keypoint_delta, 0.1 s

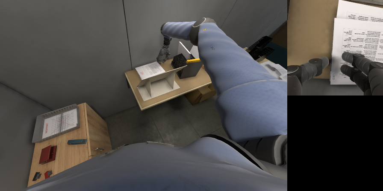R 207 708 935, -7 100 -3, -90 -8 -43, 26, tips 0 -25 177, 15 24 178, -15 23 178. Base. Head -5 56. Camera 1731, 0 83 55, 100 0 0

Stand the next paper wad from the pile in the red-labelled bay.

R493518496497500498505501502t500500500i500500500m500500500 B500500500
